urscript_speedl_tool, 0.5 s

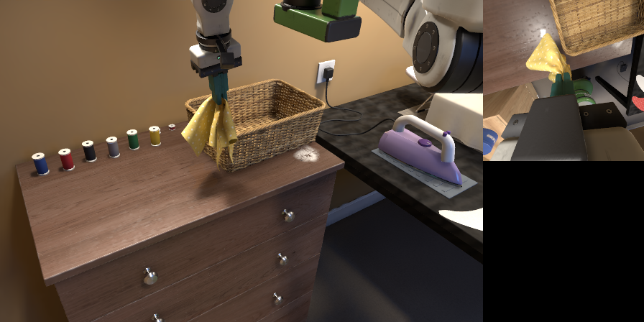R -40 358 782, 6 99 16, 87 -13 47, 3. Camera 608, 1 56 83, 100 -2 0

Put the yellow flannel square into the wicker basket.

speedl(in_tool([0.135, 0.174, -0.026, 0.12, -0.01, 0.01]), a=5)
rq_move(243)
